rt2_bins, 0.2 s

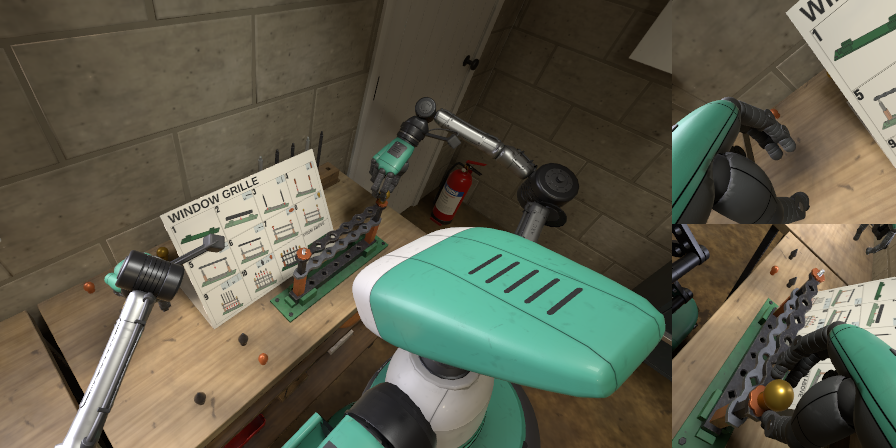R 435 -340 228, -1 1 -100, -4 100 1, 30, tips 15 25 124, 24 69 125, 6 69 125, -10 40 66, -22 39 59. L 523 235 213, 1 -2 -100, -100 1 -1, 39, tips 15 -20 124, 24 -74 126, 7 -74 125, -10 -40 66, -21 -39 59. Base. Camera 98 322 815, 41 -57 -71, -71 -69 15

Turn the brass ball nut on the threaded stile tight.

0 129 128 128 128 126 207 178 128 128 128 128 128 128 128 128 128 128 128 128 128 128 128 128 128 128 128 128 128 150 128 128 128 128 128 128 128 128 128 128 128 128 128 128 128 128 128 128
